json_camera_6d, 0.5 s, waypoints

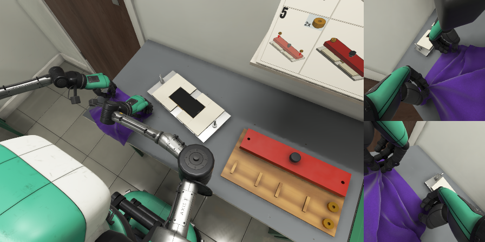R -175 -35 897, 14 43 89, 43 -84 34, 13, tips 15 33 124, 21 61 125, 4 61 125, -13 61 121, -28 64 109. L -313 -111 923, 9 40 91, -89 45 -11, 0, tips 16 -41 122, 20 -56 125, 4 -55 125, -12 -50 122, -27 -52 109. Base. Camera 783, -10 -44 -89
{"right": {"position": [-0.175, -0.035, 0.897], "rotation": [-0.893, -0.335, 0.301, 0.429, -0.837, 0.341], "gripper": 0.013, "thumb": [0.015, 0.033, 0.124], "index": [0.021, 0.061, 0.125], "middle": [0.004, 0.061, 0.125], "ring": [-0.013, 0.061, 0.121], "little": [-0.028, 0.064, 0.109]}, "left": {"position": [-0.313, -0.111, 0.923], "rotation": [0.456, 0.798, -0.393, -0.885, 0.451, -0.110], "gripper": 0.000, "thumb": [0.016, -0.041, 0.122], "index": [0.020, -0.056, 0.125], "middle": [0.004, -0.055, 0.125], "ring": [-0.012, -0.050, 0.122], "little": [-0.027, -0.052, 0.109]}, "base": [0.000, 0.000, 0.000]}

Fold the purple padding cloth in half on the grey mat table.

{"right": {"position": [-0.164, -0.051, 0.905], "rotation": [-0.893, -0.333, 0.303, 0.429, -0.836, 0.343], "gripper": 0.005, "thumb": [0.016, 0.034, 0.124], "index": [0.021, 0.061, 0.125], "middle": [0.004, 0.061, 0.125], "ring": [-0.013, 0.060, 0.121], "little": [-0.028, 0.064, 0.109]}, "left": {"position": [-0.313, -0.112, 0.923], "rotation": [0.456, 0.798, -0.394, -0.885, 0.451, -0.111], "gripper": 0.000, "thumb": [0.017, -0.056, 0.116], "index": [0.020, -0.046, 0.121], "middle": [0.004, -0.050, 0.123], "ring": [-0.012, -0.050, 0.122], "little": [-0.027, -0.052, 0.109]}, "base": [0.000, 0.000, 0.000]}
